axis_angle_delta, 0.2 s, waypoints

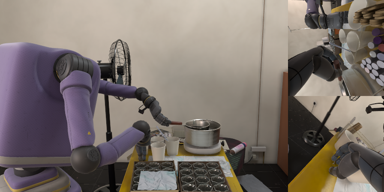R 409 -264 16, 1 1 -100, 71 71 1, 18, tips 17 23 105, 26 57 107, 7 57 107. L 586 -252 147, 58 -55 -60, 70 72 3, 9, tips 17 -28 105, 26 -53 106, 7 -53 106. Camera -268 -1142 535, 61 76 -20, 77 -63 -4

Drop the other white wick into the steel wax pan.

right position: 0.0 0.0 0.0; gripper: 1.0; thumb: 0.0 0.4 0.0; index: 0.0 -0.5 0.0; middle: 0.0 -0.5 0.0
left position: 0.0 0.0 0.0; gripper: 0.0; thumb: 0.1 -0.8 -0.2; index: 0.0 0.6 -0.2; middle: 0.0 0.3 -0.1
